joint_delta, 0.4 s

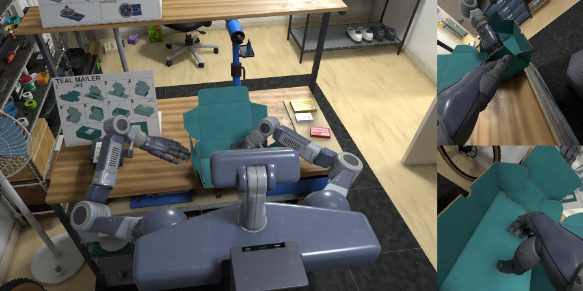R joints 32 78 -78 80 101 -72 -44, 503 -43 889, 1 0 -100, 4 100 0, 62, tips 14 8 125, 20 86 126, 4 86 126, -12 86 121, -27 88 109. L joints 54 78 -57 79 107 -101 -56, 476 246 983, -1 -4 -100, -8 100 -4, 29, tips 56 -104 74, 27 -142 99, 4 -153 102, -18 -145 97, -40 -123 85. Torso joints 482. Base. Camera -391 112 1926, 70 -6 -71, -11 -99 -2

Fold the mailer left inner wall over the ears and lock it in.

R500500499499500501500501t500500500i501500500m500500500r500500500l500500500 L433519464550466548596501t500500500i501498497m500499499r500501501l500500499 B500500500
